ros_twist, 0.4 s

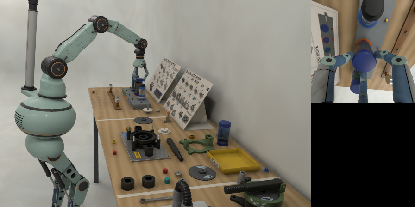R 584 -60 153, -1 0 -100, -65 76 0, 54, tips 0 -33 147, 33 18 146, -29 18 147. Base. Camera -825 -1632 641, 68 67 -30, 71 -70 5

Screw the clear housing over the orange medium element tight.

twist: {linear: {x: 0.001, y: 0.001, z: -0.003}, angular: {x: -0.03, y: 0.00, z: -2.20}}
gripper: {position: 0.036}
thumb: {thumb_x: 0.000, thumb_y: 0.035, thumb_z: -0.018}
index: {index_x: -0.042, index_y: -0.023, index_z: -0.025}
middle: {middle_x: 0.042, middle_y: -0.024, middle_z: -0.025}
cmd_vel: {linear: {x: 0.000, y: 0.000}, angular: {z: 0.000}}
